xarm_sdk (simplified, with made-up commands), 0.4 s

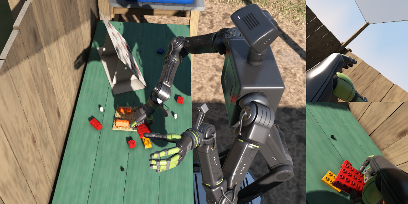R 456 -47 78, -1 -1 -100, 94 34 -1, 33, tips 16 15 109, 15 81 111, 6 45 62, -10 43 56, -22 42 51. L 433 445 622, 98 9 16, 14 -92 -35, 96, tips 15 12 123, 21 -106 124, 4 -106 125, -13 -107 122, -28 -104 102. Base. Camera 457 1074 1512, -3 -67 -74, -100 3 2
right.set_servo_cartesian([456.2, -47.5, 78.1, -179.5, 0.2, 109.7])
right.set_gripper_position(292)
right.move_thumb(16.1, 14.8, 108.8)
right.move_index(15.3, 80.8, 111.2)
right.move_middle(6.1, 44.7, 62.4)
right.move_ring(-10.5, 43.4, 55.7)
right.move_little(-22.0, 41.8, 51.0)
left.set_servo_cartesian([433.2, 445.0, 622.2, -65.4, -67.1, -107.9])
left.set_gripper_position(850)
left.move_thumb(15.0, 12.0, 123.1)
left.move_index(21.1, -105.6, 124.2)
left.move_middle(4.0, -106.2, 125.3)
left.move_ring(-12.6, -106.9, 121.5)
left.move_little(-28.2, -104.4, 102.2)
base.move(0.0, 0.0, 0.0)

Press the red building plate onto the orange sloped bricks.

right.set_servo_cartesian([507.1, -133.5, 68.0, -179.5, 0.7, 93.4])
right.set_gripper_position(159)
right.move_thumb(16.2, 24.4, 107.2)
right.move_index(16.1, 69.7, 109.1)
right.move_middle(6.1, 44.8, 62.3)
right.move_ring(-10.2, 42.9, 55.8)
right.move_little(-21.4, 41.1, 51.1)
left.set_servo_cartesian([433.2, 445.2, 622.3, -65.3, -67.1, -107.9])
